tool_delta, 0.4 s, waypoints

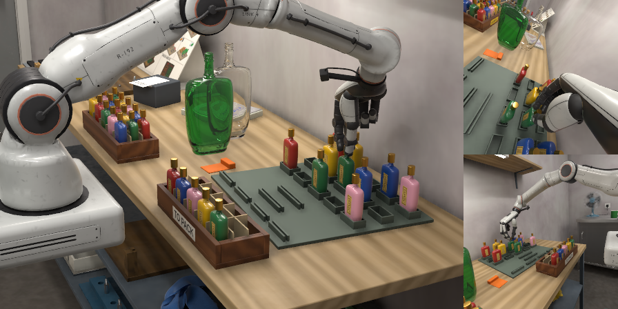R 276 615 1712, 0 100 0, -9 0 100, 8, tips 22 52 177, 34 81 178, 9 80 178, -14 57 94, -30 55 85. Base. Camera 742, 0 35 94, 100 0 0

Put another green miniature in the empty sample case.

R500500500500500500492t500511496i499497499m500495498r500500497l501500497 B500500500
